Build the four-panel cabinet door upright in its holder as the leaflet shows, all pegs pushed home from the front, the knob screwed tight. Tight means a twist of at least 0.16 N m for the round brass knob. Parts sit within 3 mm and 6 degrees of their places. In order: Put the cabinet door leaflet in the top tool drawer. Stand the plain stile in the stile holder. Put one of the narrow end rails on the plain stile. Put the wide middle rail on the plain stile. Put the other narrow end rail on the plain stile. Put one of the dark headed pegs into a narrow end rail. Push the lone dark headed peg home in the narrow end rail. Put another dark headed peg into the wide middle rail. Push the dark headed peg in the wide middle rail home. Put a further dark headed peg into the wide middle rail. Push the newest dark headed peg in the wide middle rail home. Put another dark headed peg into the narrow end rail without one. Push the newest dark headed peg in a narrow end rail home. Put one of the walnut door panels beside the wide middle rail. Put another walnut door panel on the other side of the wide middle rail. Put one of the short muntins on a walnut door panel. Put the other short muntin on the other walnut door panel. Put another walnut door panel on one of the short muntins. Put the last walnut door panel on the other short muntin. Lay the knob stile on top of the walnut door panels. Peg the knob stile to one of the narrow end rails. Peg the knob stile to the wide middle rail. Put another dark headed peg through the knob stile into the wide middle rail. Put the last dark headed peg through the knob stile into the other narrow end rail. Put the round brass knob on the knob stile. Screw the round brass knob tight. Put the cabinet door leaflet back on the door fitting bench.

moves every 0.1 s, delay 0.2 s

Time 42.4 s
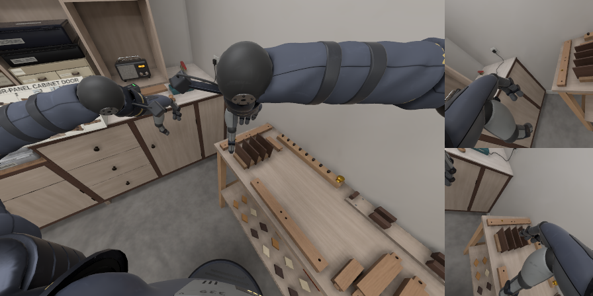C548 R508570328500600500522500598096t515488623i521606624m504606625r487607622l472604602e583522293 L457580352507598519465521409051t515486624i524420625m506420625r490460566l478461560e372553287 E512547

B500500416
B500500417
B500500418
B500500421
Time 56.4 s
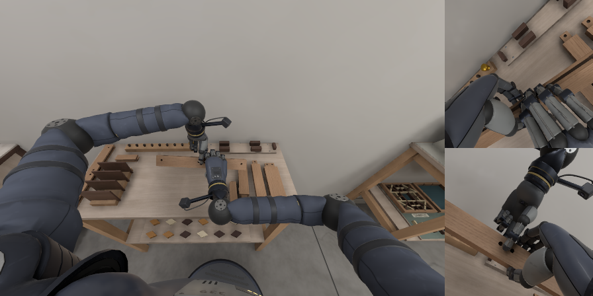C548 R486622343483567572501427568035t516521624i521571625m504571625r488570622l473570609e575603286 L479620346494588453499452412019t515470624i523435625m506436625r490460565l479461559e405565320 E512547

Li499506498r500500497l501500498
Lm499506498r500500497l501499498
Ll501499498
Rt500522494i500489498m500495499l500499500 Lr500500497l500500498
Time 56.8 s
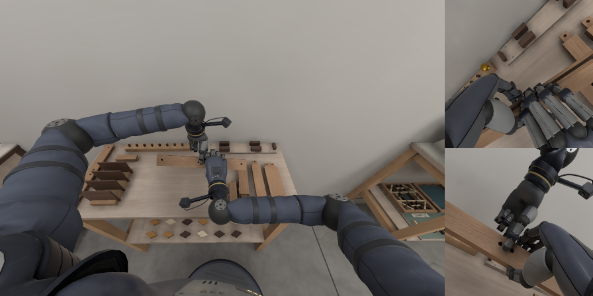C548 R486622343483567572501427568035t516521624i521571625m504571625r488570622l473570609e575603286 L479620346494588452499452412018t515469625i523435625m507435625r491460562l479461556e405565320 E512547

Rt500508499i500496500m500498500r500499500
Rt500499500i500501500m500501500r500501500l500501500 Lr499499497l500500498
Rt500498500i500502500m500502500r500502500l500502500
Rt500498500i500503500m500503500r500504500l500504500 L500499500
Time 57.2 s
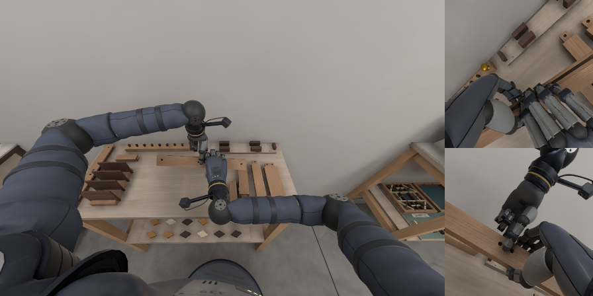C548 R486622343483567572501427568037t516519625i521571626m504572625r488571622l473570609e575603286 L479620346494588452499452412018t515469624i523435625m506435625r491460559l479460554e405565320 E512547

Rt500497500i500504500m500504500r500505500l500505500 Lr500499499l500499499
Rt500490500i500510500m500510500r500511500l500514500
Rt500493500m500508500
Lr500499499l500499499
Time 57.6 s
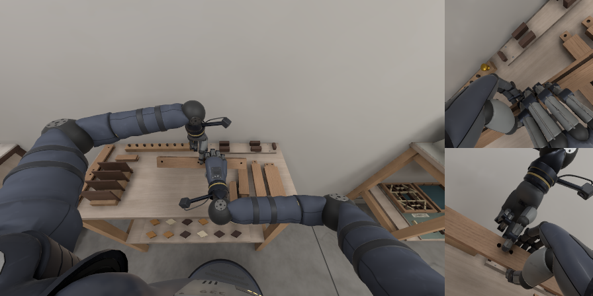C548 R486622343483567572501427568045t516516625i521575626m504576625r488576622l473575609e575603286 L479620346494588453499452412018t515468624i523436625m506435625r490459557l479459552e405565320 E512547

hold
hold
Rt500501500
R500499498
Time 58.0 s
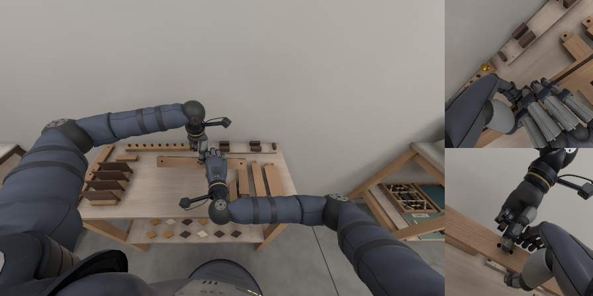C548 R486622343483567572501427568058t515510625i521583626m504583625r488584622l473586609e575603286 L479620346494588453499452412018t515468624i523436625m506436625r490458556l478458551e405565320 E512547

R502491490
R508483482501499500500l499500500 L501499501501500500500
R524483480503494500500e534489494 L507500505504500500500e504497503
R542488482505488500500e560479486 L514502512509500500500e510498506
